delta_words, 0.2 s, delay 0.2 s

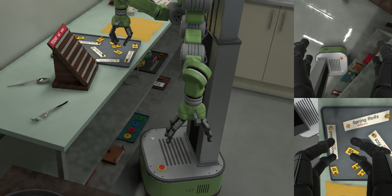R -101 821 1748, 0 100 0, -98 0 18, 29, tips 18 -23 146, 18 22 147, -18 22 147, -18 -22 147. L 182 837 1018, 0 100 0, -99 0 -10, 126, tips 18 74 147, 18 -74 147, -18 -74 147, -18 74 147. Base. Camera 927, 2 56 83, 100 -4 0

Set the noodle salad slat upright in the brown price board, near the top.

R right 25 down 32 near 10 open 1t500500500i500501500m500501500r500499500 L right 0 B500500500
